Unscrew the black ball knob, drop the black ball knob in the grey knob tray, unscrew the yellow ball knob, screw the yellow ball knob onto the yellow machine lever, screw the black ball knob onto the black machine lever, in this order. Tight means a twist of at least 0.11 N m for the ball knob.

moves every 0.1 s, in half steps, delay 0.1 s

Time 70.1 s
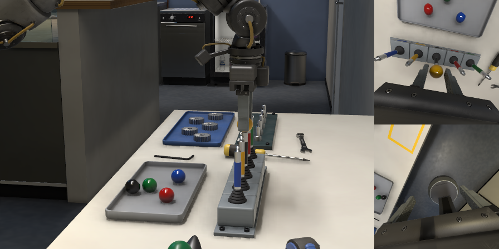C513 R402547488500600500418500442110e341466472 L529575555501600500531500595040e477478588

L499498498502624499500e499500498
L499500498500622500500e500500500
L500500500501622502500e500500500
L499500502501622502500e501502502
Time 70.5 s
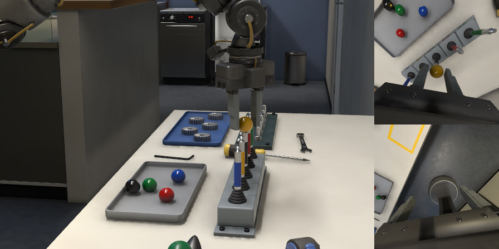C513 R401547488500600500418500442110e341466472 L529575555501600500591499541040e477478588

L500500500500624500500e500500500
L500500500500622500500e499498498
L500498500500622500500e499498498
L498498501502608499460
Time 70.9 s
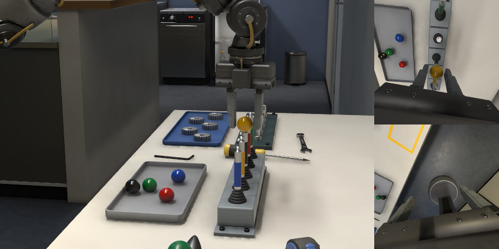C513 R401547488500600500418500442110e341466472 L529575555500600500592500460040e476478588

L500500500500530500500
L500500500500444500500
L500500500500390500500e515522521
L500500500500378500500
